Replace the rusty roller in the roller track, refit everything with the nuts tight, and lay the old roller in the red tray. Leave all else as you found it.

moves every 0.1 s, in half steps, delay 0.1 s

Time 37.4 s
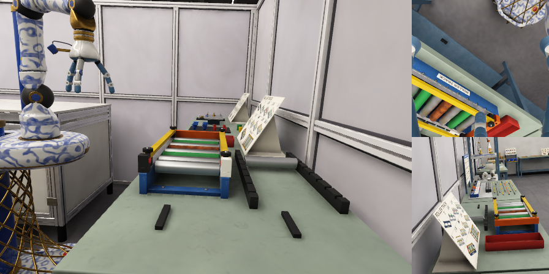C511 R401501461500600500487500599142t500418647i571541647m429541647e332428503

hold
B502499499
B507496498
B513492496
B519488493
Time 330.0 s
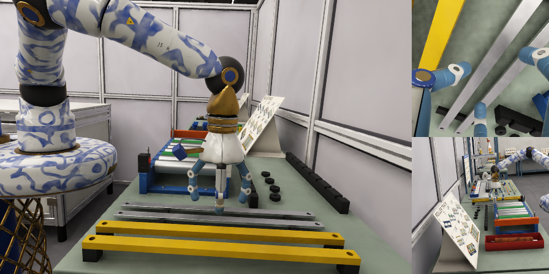C511 R509555370500600500505500600075t500479647i550529647m450529647e433463364

R500534500
R500536500
R500530500
R500524500
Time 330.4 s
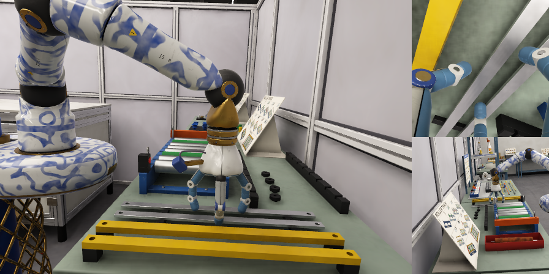C511 R509561370500600500505500600075t500479647i550529647m450529647e434466363

R500522500
R500512500
hold
hold
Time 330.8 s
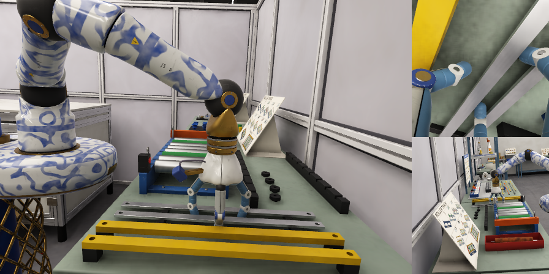C511 R509565370500600500505500600075t500479647i550529647m450529647e436468363

hold
Rt500505501i495497500m505497500
Rt500507500
Rt500507500
R500500500t500509498
Rt500510497
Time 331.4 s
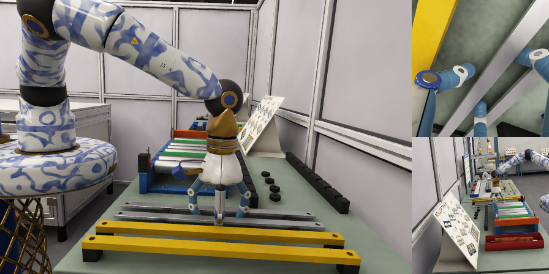C511 R509565370500600500505500600065t500485647i546527647m454527647e435468363

Rt500510497
Rt500509497
Rt500510496
Rt500510495i499498500
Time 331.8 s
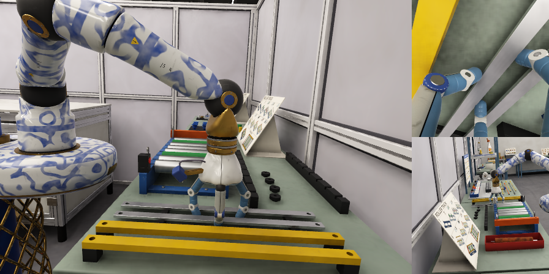C511 R509565370500600500505500600059t500494645i546527647m454527647e435468363

Rt500511494i499496500m501497499
Rt500511494i499494500m501494499
Ri499491500m502491499
R500498500i498490500m503490499
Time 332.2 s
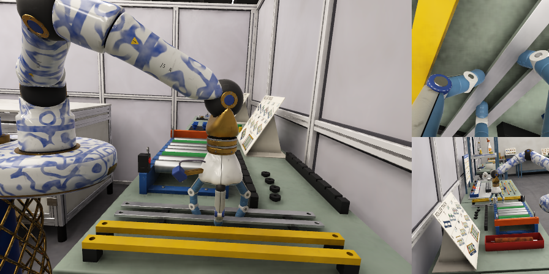C511 R509565370500600500505500600058t500498644i546529647m454529646e435468363

R500488500
R500474500
R500460500
R498450499
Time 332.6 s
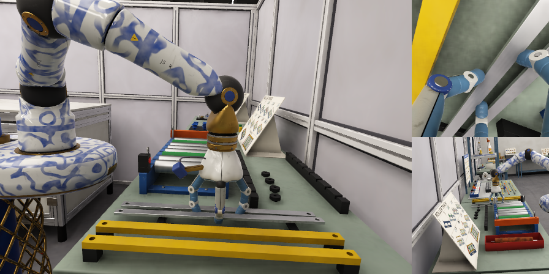C511 R509563370500600500505500600057t500497644i546528647m455528646e435466363

R498436499
R500424500e484474507
R499418502
R499416504502498501500
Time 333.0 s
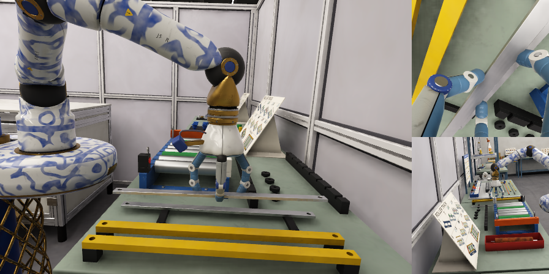C511 R509549370500600500505500600057t500497644i546528647m455528646e432460365

R493418519502490501500
R485430537500484500500
R477454557499476502500
R468476573499468502500e482474512
